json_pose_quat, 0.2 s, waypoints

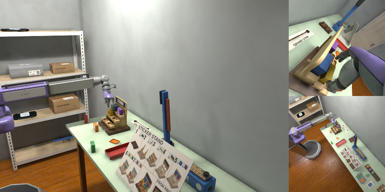R 800 -230 160, -11 -6 -99, -12 -99 7, 70, tips 15 5 122, 24 90 123, 7 90 123, -8 30 75, -18 32 66. Base. Camera 47 -1700 797, 56 76 -31, 81 -59 1
{"arm": {"position": [0.800, -0.230, 0.160], "rotation": [0.032, 0.996, -0.060, -0.055], "gripper": 0.070, "thumb": [0.015, 0.005, 0.122], "index": [0.024, 0.090, 0.123], "middle": [0.007, 0.090, 0.123], "ring": [-0.008, 0.030, 0.075], "little": [-0.018, 0.032, 0.066]}, "base": [0.000, 0.000, 0.000]}

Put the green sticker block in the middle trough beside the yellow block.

{"arm": {"position": [0.779, -0.245, 0.176], "rotation": [0.064, 0.996, -0.063, -0.016], "gripper": 0.072, "middle": [0.007, 0.091, 0.123], "ring": [-0.008, 0.031, 0.077], "little": [-0.018, 0.033, 0.068]}}
